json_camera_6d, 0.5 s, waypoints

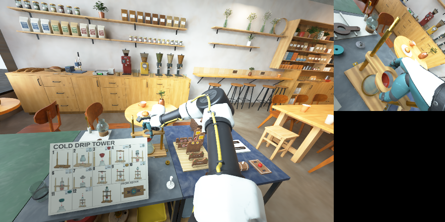R -125 144 795, -5 90 44, -54 -39 75, 80, tips 15 0 124, 24 95 125, 6 95 125, -10 43 56, -22 42 51. Base. Head -57 23. Camera 1416, 7 -90 -43
{"arm": {"position": [-0.125, 0.144, 0.795], "rotation": [-0.841, 0.198, -0.503, -0.538, -0.391, 0.746], "gripper": 0.080, "thumb": [0.015, 0.000, 0.124], "index": [0.024, 0.095, 0.125], "middle": [0.006, 0.095, 0.125], "ring": [-0.010, 0.043, 0.056], "little": [-0.022, 0.042, 0.051]}, "base": [0.000, 0.000, 0.000], "head": [-1.000, 0.398]}

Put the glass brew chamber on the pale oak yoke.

{"arm": {"position": [-0.125, 0.145, 0.795], "rotation": [-0.841, 0.198, -0.503, -0.539, -0.391, 0.746], "gripper": 0.096, "thumb": [0.015, -0.011, 0.123], "index": [0.024, 0.103, 0.125], "middle": [0.006, 0.104, 0.125], "ring": [-0.010, 0.041, 0.063], "little": [-0.021, 0.039, 0.058]}, "base": [0.000, 0.000, 0.000], "head": [-0.998, 0.399]}
